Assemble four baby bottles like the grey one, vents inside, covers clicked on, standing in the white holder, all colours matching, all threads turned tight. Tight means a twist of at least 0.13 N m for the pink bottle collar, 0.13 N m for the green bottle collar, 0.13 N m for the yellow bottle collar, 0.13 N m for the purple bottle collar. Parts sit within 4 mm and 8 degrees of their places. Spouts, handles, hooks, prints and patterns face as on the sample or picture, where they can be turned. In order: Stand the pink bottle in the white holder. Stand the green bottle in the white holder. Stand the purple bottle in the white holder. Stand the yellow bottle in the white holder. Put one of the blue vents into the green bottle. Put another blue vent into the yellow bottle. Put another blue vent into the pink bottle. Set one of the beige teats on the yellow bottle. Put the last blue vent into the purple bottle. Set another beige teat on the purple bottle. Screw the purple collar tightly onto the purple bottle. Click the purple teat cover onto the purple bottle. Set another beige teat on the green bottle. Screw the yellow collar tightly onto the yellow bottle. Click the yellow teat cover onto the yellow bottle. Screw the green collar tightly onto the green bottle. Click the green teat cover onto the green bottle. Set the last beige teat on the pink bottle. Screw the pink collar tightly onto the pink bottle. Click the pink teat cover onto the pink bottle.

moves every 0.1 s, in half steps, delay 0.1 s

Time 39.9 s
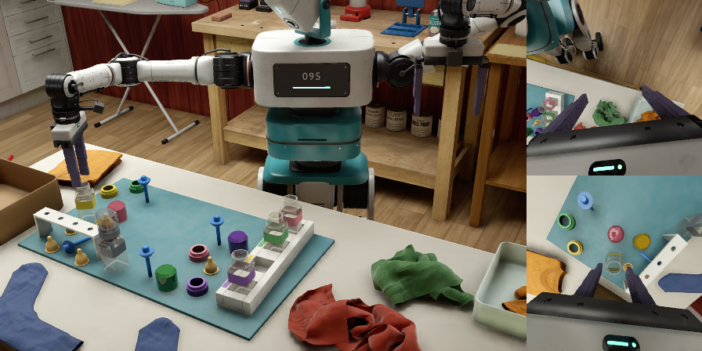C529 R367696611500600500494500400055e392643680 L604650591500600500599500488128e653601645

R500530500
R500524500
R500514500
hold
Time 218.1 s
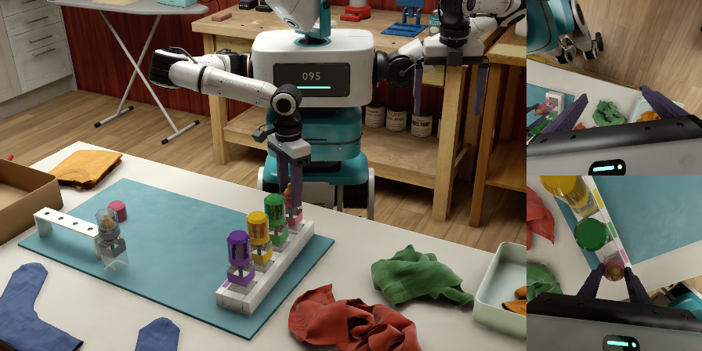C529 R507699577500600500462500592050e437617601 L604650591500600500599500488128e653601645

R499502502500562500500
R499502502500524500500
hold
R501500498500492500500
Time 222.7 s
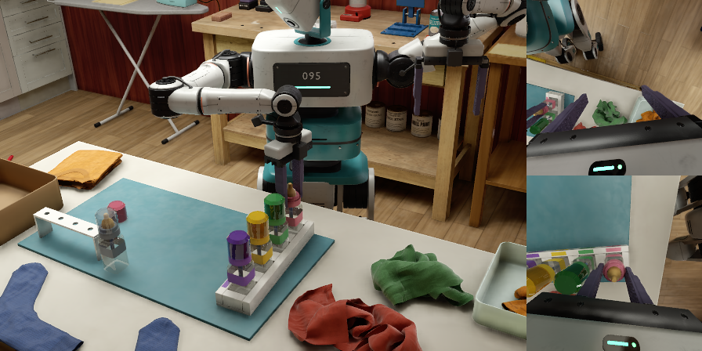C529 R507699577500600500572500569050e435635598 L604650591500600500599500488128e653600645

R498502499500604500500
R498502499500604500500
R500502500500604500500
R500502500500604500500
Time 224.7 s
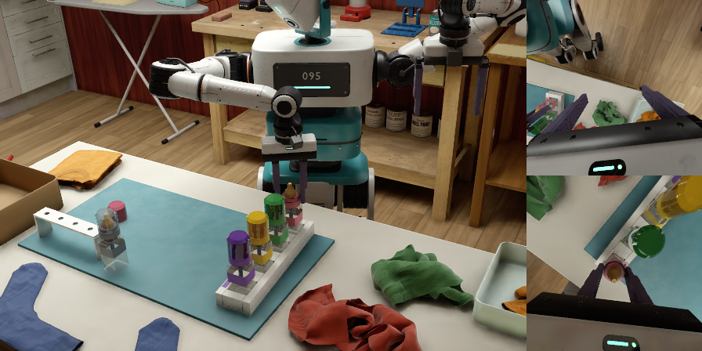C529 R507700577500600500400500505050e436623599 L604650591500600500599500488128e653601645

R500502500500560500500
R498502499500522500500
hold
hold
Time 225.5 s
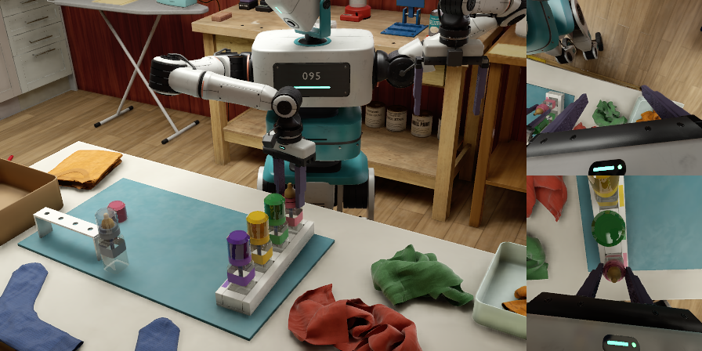C529 R507700577500600500432500573050e437620600 L604650591500600500599500488128e653600645

R500502500501562498500
R500502500500548500500
R498500499500528500500
hold
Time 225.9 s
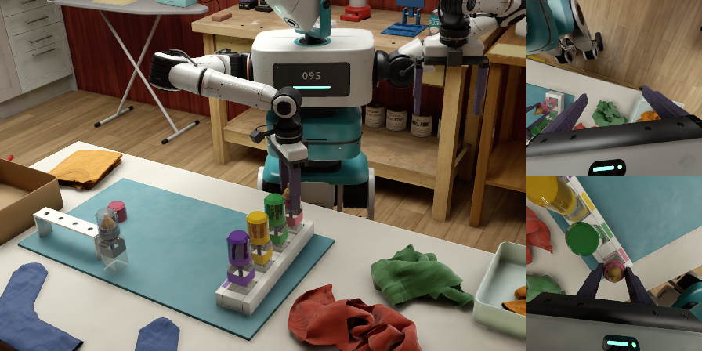C529 R507700577500600500470500595051e437618600 L604650591500600500599500488128e653600645

hold
hold
hold
R500500500500506500514
hold
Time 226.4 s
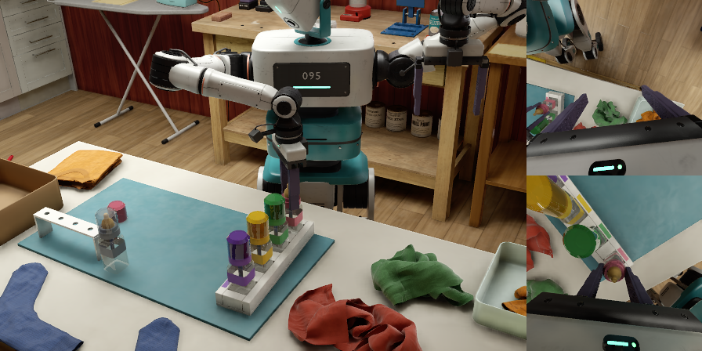C529 R507700577500600500473500596050e437618600 L604650591500600500599500488128e653600645

hold
hold
hold
R500500500500502500500
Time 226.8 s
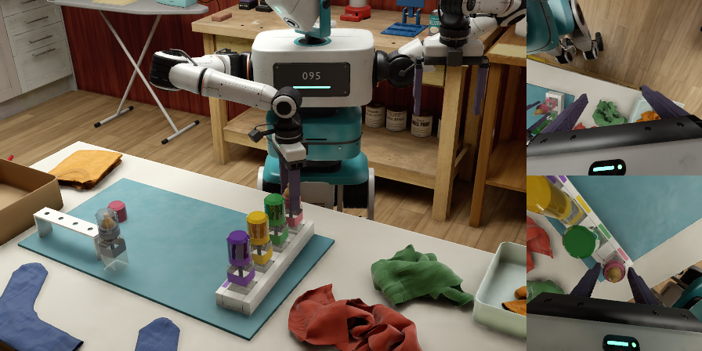C529 R507700577500600500475500597064e437618600 L604650591500600500599500488128e653600645

R500488500
R500464500
R493444502
R482438505
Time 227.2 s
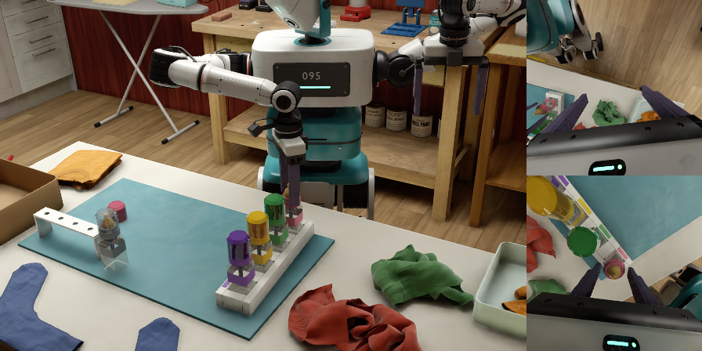C529 R507695577500600500475500597064e437617601 L604650591500600500599500488128e653600645

R458452511
R429474520e439488542
R408494526
R400504529
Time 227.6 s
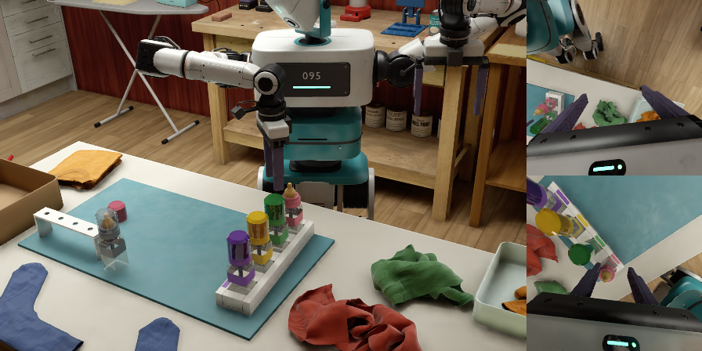C529 R495686580500600500475500597064e428612608 L604650591500600500599500488128e653600645

R397508530
R394512530
R394518530
R397522530
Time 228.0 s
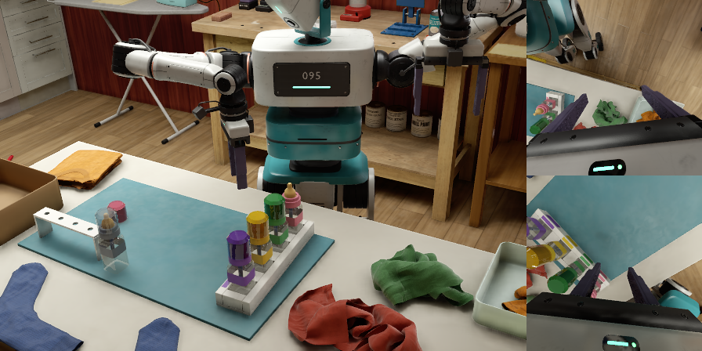C529 R473689587501600499475501597064e409617623 L604650591500600500599500488128e653600645

R397526530
R397528530
R398530528
R398530528
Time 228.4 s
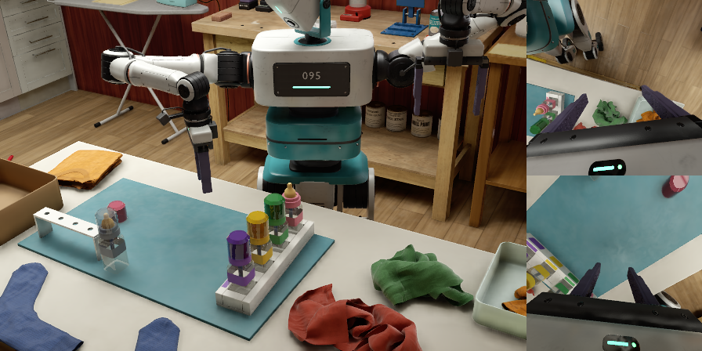C529 R450694593501600500475501597064e396627643 L604650591500600500599500488128e653601645

R398530528
R398528528
R398528528
R397528530
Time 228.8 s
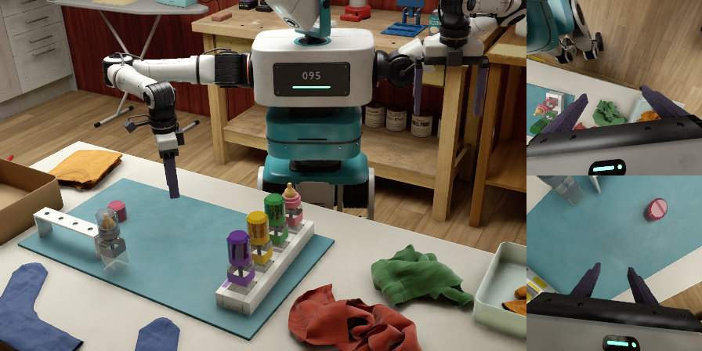C529 R428701599501600500475500597064e391637663 L604650591500600500599500488128e653600645

R397528530
R398528528e507530559
R401528528e510530549
R401528528e508522539
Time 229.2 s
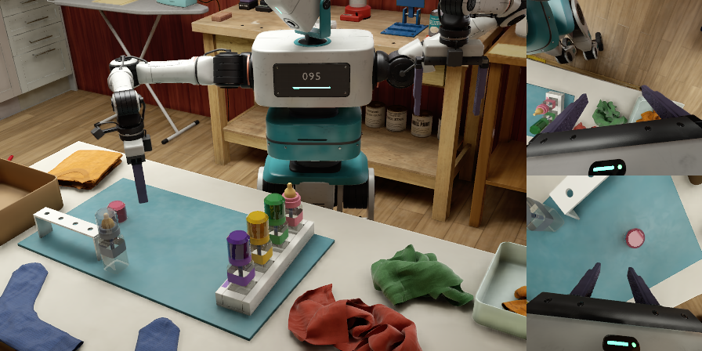C529 R402708607501600500475500597064e392646681 L604650591500600500599500488128e653601645

R412524524e508514528
R432520520
R457512510
R482506505
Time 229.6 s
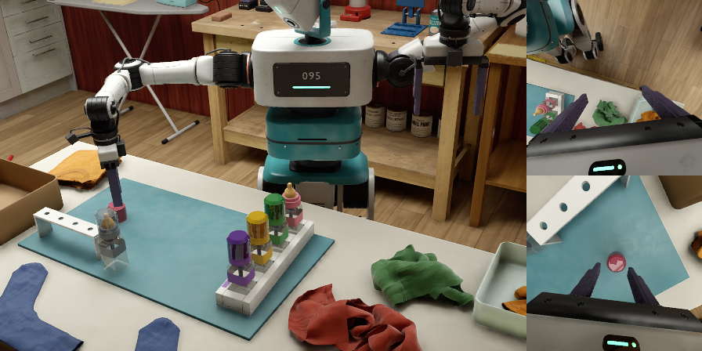C529 R387712611501600500475500597064e393649686 L604650591500600500599500488128e653600645

hold
hold
hold
hold
R500528497
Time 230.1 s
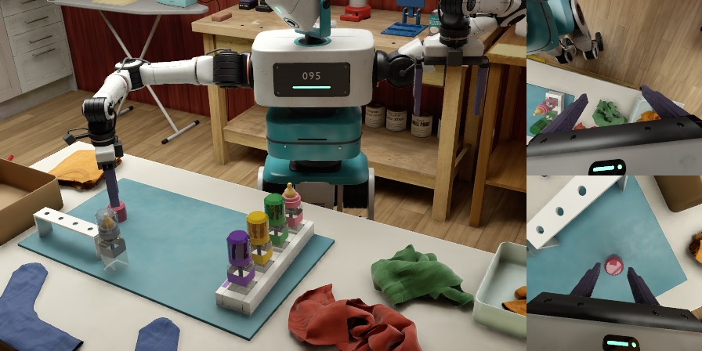C529 R387713611500600500475500597064e393649686 L604650591500600500599500488128e653600645

R498554499
R499556502
R500544500
R500526500
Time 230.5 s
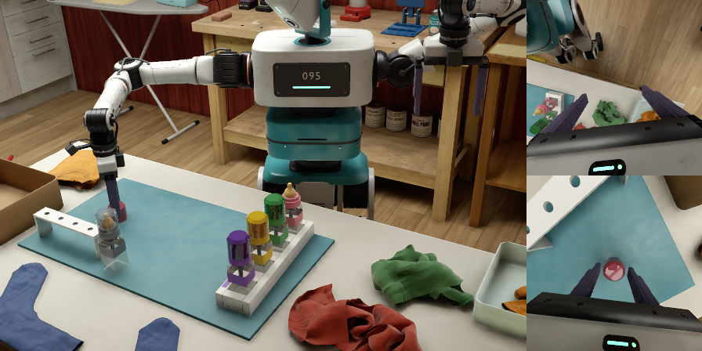C529 R386721611500600500475500597064e393648686 L604650591500600500599500488128e653600645

R500508500
hold
R501498498500500500482
hold
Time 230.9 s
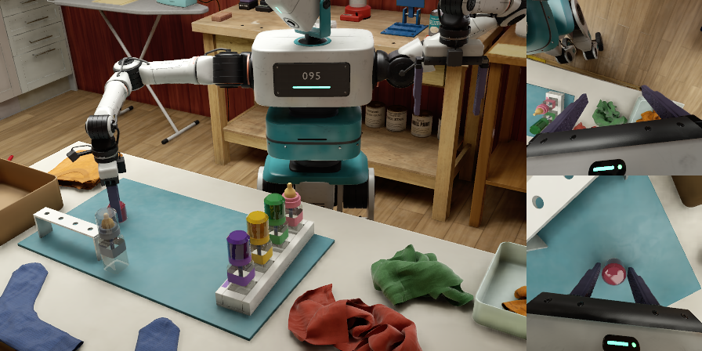C529 R387725611500600500475500597064e393648685 L604650591500600500599500488128e653600645

R500500500
hold
hold
hold
R503476500500498500500
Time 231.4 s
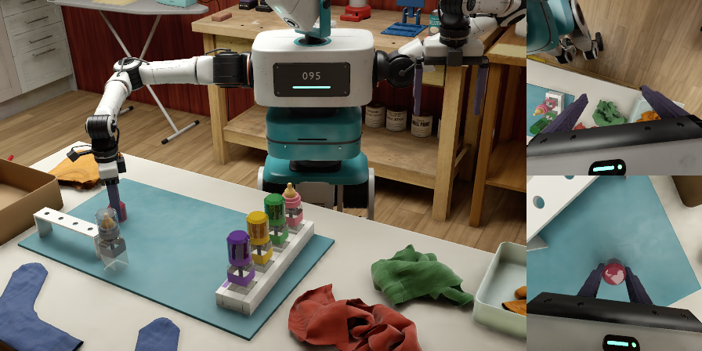C529 R387725611500600500475500597049e393648685 L604650591500600500599500488128e653600645

R510450498500494500500
R528432492500488500500e500504497
R549426487500486500500e496498486
R571436480502484501500e494490473
